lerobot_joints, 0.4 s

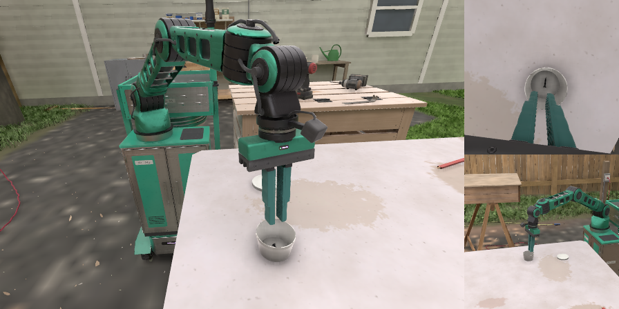R joints -31 56 -2 46 1 73 14, 978 351 77, 8 2 -100, 27 -96 0, 15. Camera 1342 246 395, -90 5 -44, 7 100 -3
{"j1.pos": -30.9, "j2.pos": 55.5, "j3.pos": -1.7, "j4.pos": 46.2, "j5.pos": 0.8, "j6.pos": 72.8, "j7.pos": 13.5, "grip.pos": 11}

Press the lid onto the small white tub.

{"j1.pos": -35.8, "j2.pos": 42.6, "j3.pos": -0.7, "j4.pos": 69.7, "j5.pos": 3.6, "j6.pos": 62.4, "j7.pos": 16.2, "grip.pos": 11}
